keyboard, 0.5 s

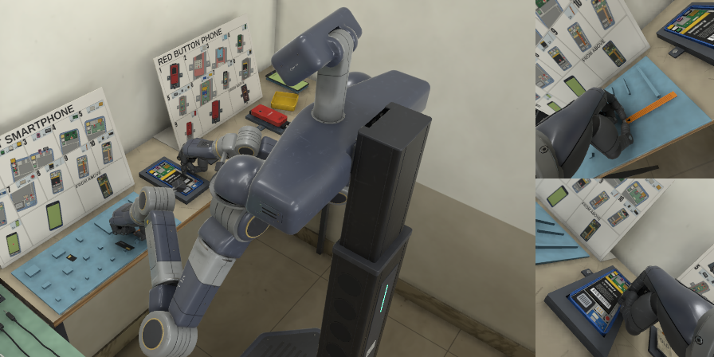R -204 1051 1277, -39 91 12, -87 -41 28, 0, tips 21 44 80, 17 48 124, 6 44 74, -10 40 66, -22 39 60. L -309 1073 1033, -3 100 3, 79 4 -61, 0, tips 18 -35 106, 19 -56 108, 7 -43 70, -10 -40 63, -21 -39 57. Base. Camera 1078, 2 64 77, 100 -4 0

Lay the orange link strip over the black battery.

L> r18 w1 middle 0 0 -2 ring 0 -1 -2 little 0 -1 -1
